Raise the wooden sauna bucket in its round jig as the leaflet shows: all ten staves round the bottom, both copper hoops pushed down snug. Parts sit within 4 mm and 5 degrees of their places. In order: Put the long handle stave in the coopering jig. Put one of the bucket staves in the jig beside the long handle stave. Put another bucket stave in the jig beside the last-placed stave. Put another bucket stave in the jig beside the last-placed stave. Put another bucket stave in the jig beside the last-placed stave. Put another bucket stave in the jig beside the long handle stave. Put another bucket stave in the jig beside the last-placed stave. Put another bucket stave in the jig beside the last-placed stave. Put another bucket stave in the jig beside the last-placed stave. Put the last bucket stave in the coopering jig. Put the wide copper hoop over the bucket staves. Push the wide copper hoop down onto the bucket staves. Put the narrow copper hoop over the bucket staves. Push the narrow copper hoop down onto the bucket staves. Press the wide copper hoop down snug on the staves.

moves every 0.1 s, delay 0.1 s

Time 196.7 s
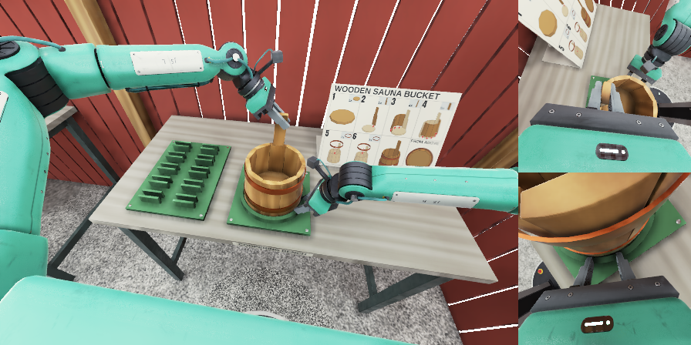C548 R535637344460587528557500582044e640564295 L523586377568572490485501401013e404537338

R496500501502500503500
R496500501504500505500
R496499502505501507500
R496499502506500508500
R497498501507500510500e508510487
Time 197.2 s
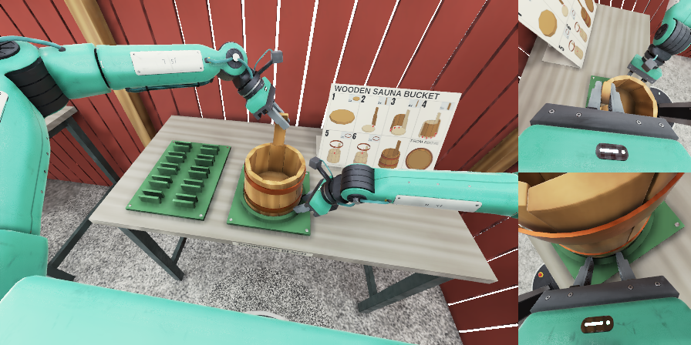C548 R534637345455584531557500582044e641566293 L523586377568572490485501401013e403537338

R497498501508500511500
R498497501507501511500
R497497501507500510500
R497497501505500507500
R497497501502500504500
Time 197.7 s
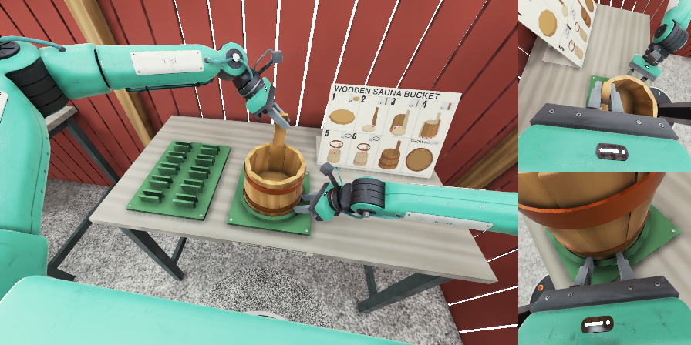C548 R534636345442570541557499582044e647573284 L523586377568572490485501401013e403537338

hold
hold
R497497501503500505500
R497496501505500508500
R496495502506500510500
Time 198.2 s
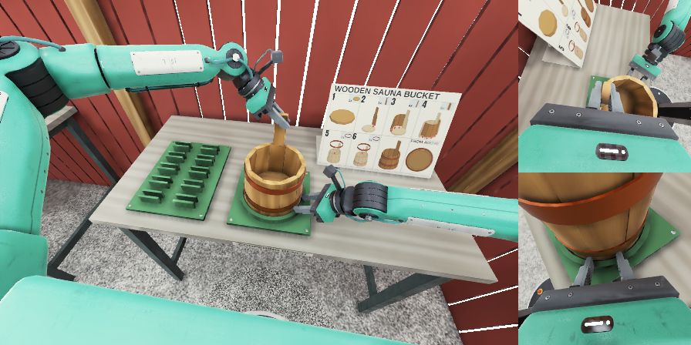C548 R534636345439567543557499582044e647574283 L523586377568572490485501401013e403537338

R496495502506500510500
R496494502506500510500
R496493501506500510500
R496492501506500511500
R496492501506500510500
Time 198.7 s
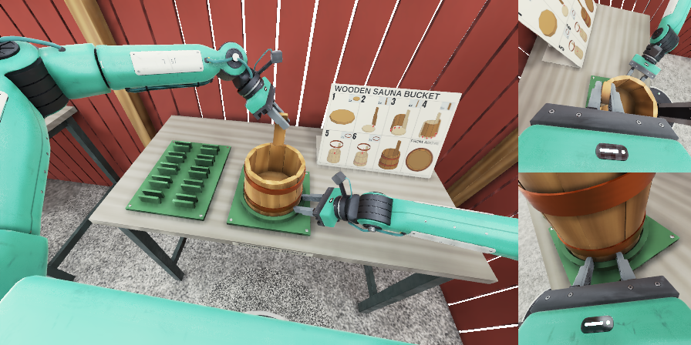C548 R534636345430552549557500582044e650583274 L523586377568572490485501401013e403537338

R496492501505500508500
hold
hold
L500500498500500500517
hold
